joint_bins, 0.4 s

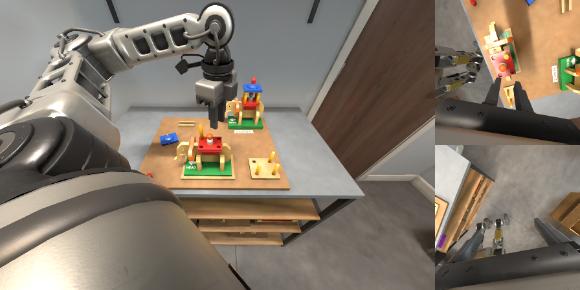R joints -23 126 40 111 -55 89 -140, 368 -285 1160, 0 0 -100, 0 -100 0, 110. L joints 105 73 -87 124 -77 102 -24, 341 291 1081, 0 0 -100, 97 23 0, 28. Torso joints 446. Base. Head 44 45. Camera 99 56 1321, 51 49 -71, 69 -72 0

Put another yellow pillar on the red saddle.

128 128 128 128 128 128 128 255 110 74 108 111 107 96 160 65 128 128 128 128 128 128
